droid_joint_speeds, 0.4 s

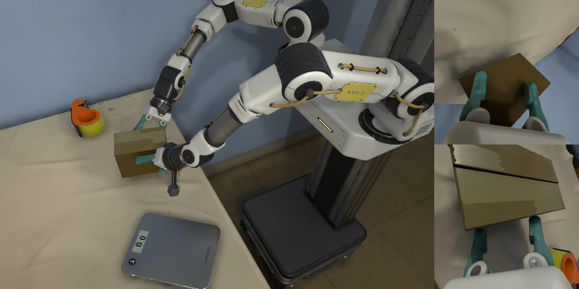R joints 69 92 66 101 80 -19 -51, 566 -210 82, 63 40 -67, 77 -18 61, 72. L joints -11 65 13 83 122 20 140, 592 -97 82, 51 -59 -62, 68 -16 72, 65. Torso joints 660. Camera 675 508 784, -30 -62 -73, -90 43 0

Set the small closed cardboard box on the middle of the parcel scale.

[0.02, 0.00, 0.07, 0.05, -0.04, -0.08, 0.05, 0.00, 0.06, -0.08, 0.04, 0.07, -0.08, -0.02, 0.05, 0.10, 0.008]
